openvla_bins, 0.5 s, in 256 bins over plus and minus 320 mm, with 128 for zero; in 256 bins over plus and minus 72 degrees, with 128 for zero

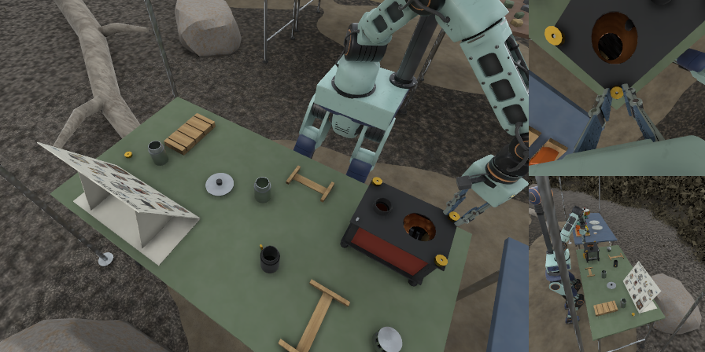R 514 101 773, 1 60 80, -45 -71 54, 25. Base. Camera 866, 0 -60 -80

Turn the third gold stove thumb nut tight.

128 128 128 128 127 129 87 128 128 128
